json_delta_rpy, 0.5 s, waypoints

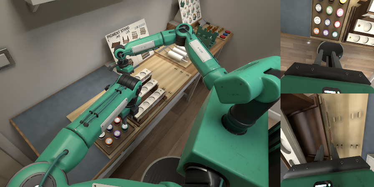R 602 -257 89, -32 6 -94, 93 -18 -33, 23. L 416 59 218, 0 0 -100, -19 -98 0, 30. Camera 217 407 832, 27 -62 -74, -87 -48 8

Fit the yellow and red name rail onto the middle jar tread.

{"right": {"position": {"x": 0.9, "y": 0.1, "z": -44.4}, "rotation": {"roll": 0.1, "pitch": -0.3, "yaw": 0.1}}, "left": {"position": {"x": -0.1, "y": 0.1, "z": 0.0}, "rotation": {"roll": 0.0, "pitch": -0.1, "yaw": 0.0}}}
